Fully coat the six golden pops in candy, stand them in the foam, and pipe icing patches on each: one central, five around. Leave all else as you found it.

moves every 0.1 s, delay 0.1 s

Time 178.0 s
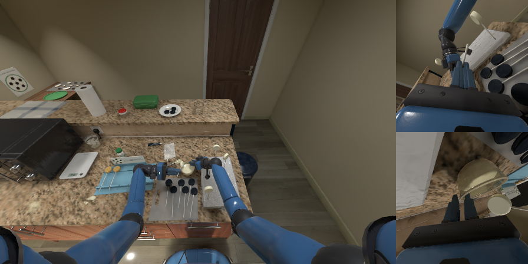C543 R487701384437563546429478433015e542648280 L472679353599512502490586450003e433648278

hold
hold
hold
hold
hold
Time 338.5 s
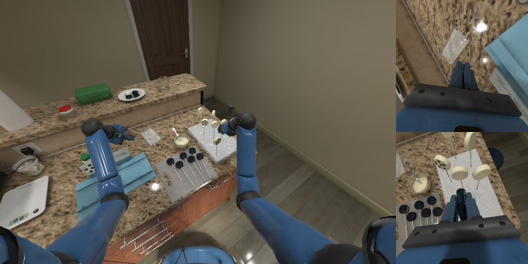C543 R531627390476578558592499539022e548637299 L404638384524581554473559424007e418636293

R499502502499500500500
hold
hold
R499499503
R498498506
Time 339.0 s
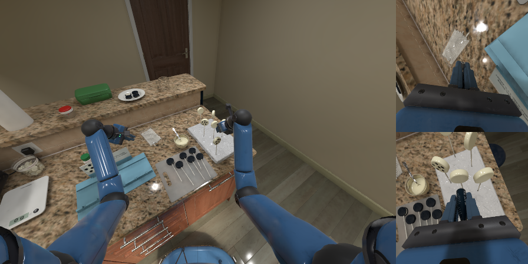C543 R530629392476579557592500539022e547636300 L404637384524581554473559424007e418636294

R497498506
R497500506
hold
hold
R500499500
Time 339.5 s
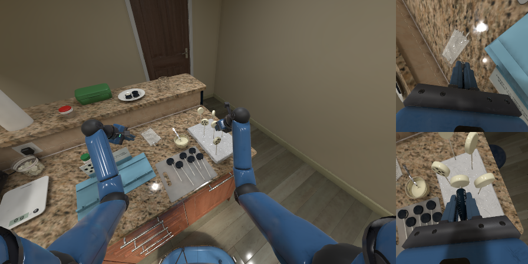C543 R529628395476579557592500539022e547635302 L404637384524581554473559424007e418636293

hold
R500499500500500500504
hold
hold
hold
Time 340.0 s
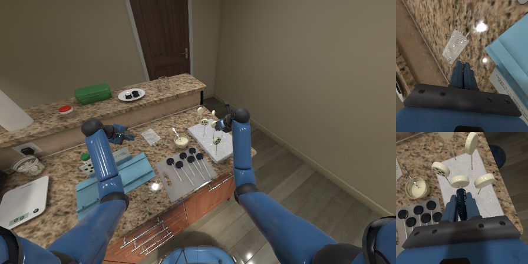C543 R529628395476579557592500539022e547635302 L404637384524581554473559424007e418636294

hold
hold
R500500499500500500508
hold
hold
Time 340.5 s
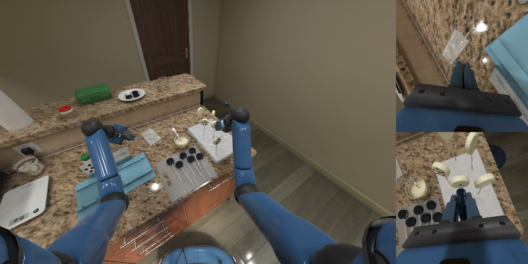C543 R529628395476579557592500539022e547635302 L404637384524581554473559424007e418636294

hold
hold
hold
R502499496
R504498492
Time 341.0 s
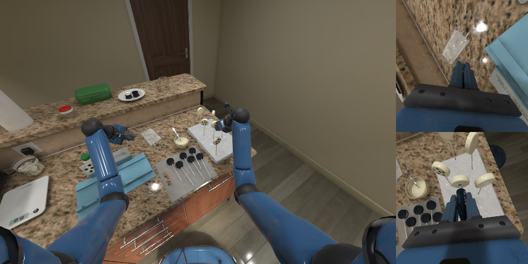C543 R529628395476579557592500539022e547635302 L404637384524581554473559424007e418636294

R502493495
R500488501
R498490505
R497497506
R498500504
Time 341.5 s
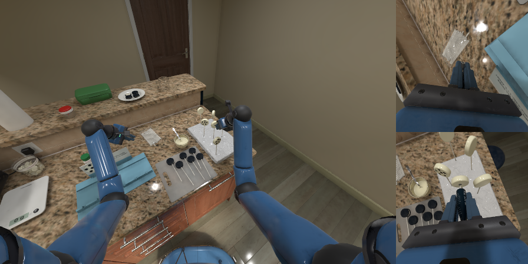C543 R529625395476579557592500539022e547633304 L404637384524581554473559424007e418636294

hold
R500499500
hold
hold
hold
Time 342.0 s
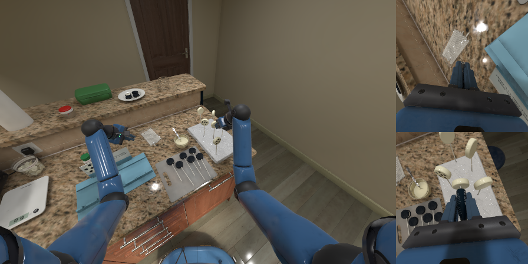C543 R528625395476579557592500539022e547633304 L404637384524581554473559424007e418636294

R500500500500500500504
hold
hold
hold
hold
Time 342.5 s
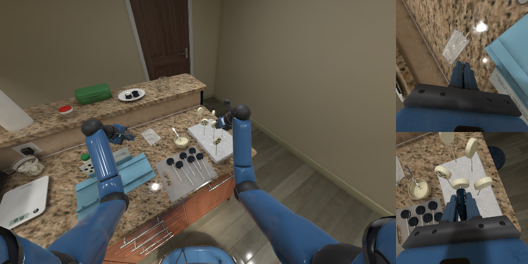C543 R528625395476579557592500539022e547633304 L404637384524581554473559424007e418636294

hold
hold
R500499499500500500508
hold
hold
